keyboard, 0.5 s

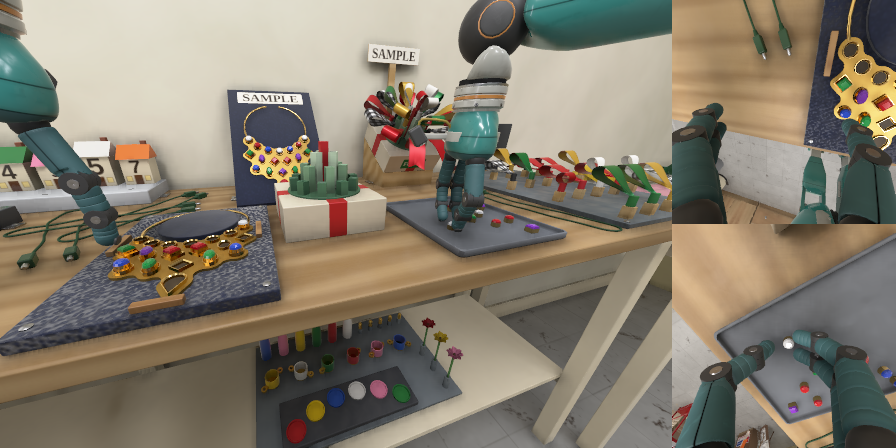R 184 130 347, 0 100 0, 12 0 99, 20, tips 0 -19 146, 12 18 147, -12 18 147. L -291 76 189, -25 97 -7, 92 26 29, 126, tips 0 75 145, 12 -74 147, -12 -74 147. Base. Head -16 23. Camera 1009, 0 38 92, 100 0 0

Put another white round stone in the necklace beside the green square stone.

R> f9 z2
